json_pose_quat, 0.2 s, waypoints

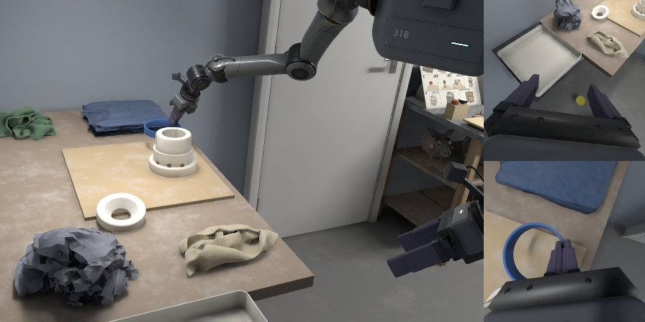R 12 -839 95, 0 -50 -86, -100 0 0, 4. L 592 155 298, 19 -71 -67, -98 -13 -14, 94. Base. Camera 1292 282 735, -77 -49 -42, -57 82 9
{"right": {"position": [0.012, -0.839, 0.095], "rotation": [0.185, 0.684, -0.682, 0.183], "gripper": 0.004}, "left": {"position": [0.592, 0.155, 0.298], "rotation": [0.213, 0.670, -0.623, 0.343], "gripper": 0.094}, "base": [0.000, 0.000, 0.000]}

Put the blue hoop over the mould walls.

{"right": {"position": [0.017, -0.833, 0.148], "rotation": [0.183, 0.684, -0.682, 0.183], "gripper": 0.000}, "left": {"position": [0.592, 0.154, 0.298]}}
